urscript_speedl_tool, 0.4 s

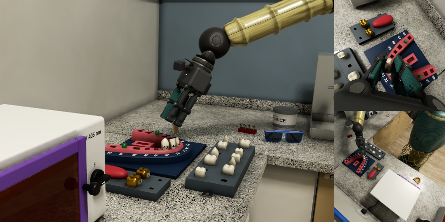R 23 243 977, -47 86 -19, -37 0 93, 20. Base. Camera 380, 1 23 97, 100 -2 0

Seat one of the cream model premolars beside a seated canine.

speedl(in_tool([0.058, 0.033, 0.117, -0.36, -0.01, 0.60]), a=5)
rq_move(255)
set_base([0.000, 0.000, -0.002])
